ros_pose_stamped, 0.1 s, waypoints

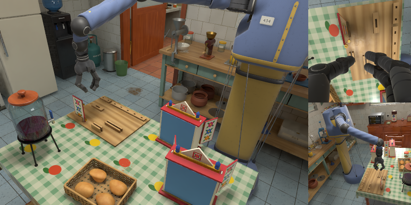R 733 -831 257, -6 3 -100, -95 30 7, 22, tips 0 -23 177, 15 21 178, -15 22 178. Base. Camera 1488 9 880, -74 -40 -55, -50 86 6
pose: {position: {x: 0.7331, y: -0.8309, z: 0.2575}, orientation: {x: 0.590, y: -0.807, z: -0.029, w: 0.017}}
gripper: {position: 0.0215}
thumb: {thumb_x: 0.0000, thumb_y: -0.0226, thumb_z: 0.1765}
index: {index_x: 0.0152, index_y: 0.0210, index_z: 0.1780}
middle: {middle_x: -0.0152, middle_y: 0.0219, middle_z: 0.1781}
base: {forward: 0.0000, left: 0.0000, turn_left: 0.000}

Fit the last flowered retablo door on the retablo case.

pose: {position: {x: 0.7599, y: -0.8993, z: 0.2379}, orientation: {x: 0.657, y: -0.753, z: -0.020, w: 0.022}}
gripper: {position: 0.0214}
thumb: {thumb_x: 0.0000, thumb_y: -0.0233, thumb_z: 0.1768}
index: {index_x: 0.0152, index_y: 0.0207, index_z: 0.1780}
middle: {middle_x: -0.0152, middle_y: 0.0220, middle_z: 0.1780}
base: {forward: 0.0000, left: -0.0001, turn_left: -0.001}
